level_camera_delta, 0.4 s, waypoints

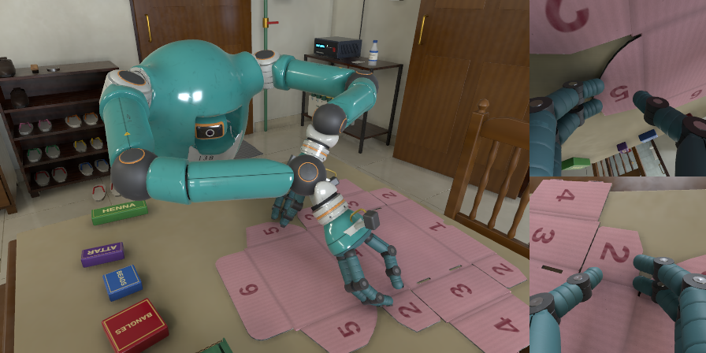R 205 437 435, 57 67 -48, -72 12 -68, 30, tips 0 -24 146, 12 23 147, -12 22 146. L 39 435 646, -43 82 -37, 16 -33 -93, 29, tips 0 24 145, 12 -21 146, -12 -23 147. Base. Camera 475, 0 46 89, 100 0 0

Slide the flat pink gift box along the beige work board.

R473502545508497508501t500500500i500500500m500501500 L471501546500511500503t500500500i500494502m500500500 B500500500
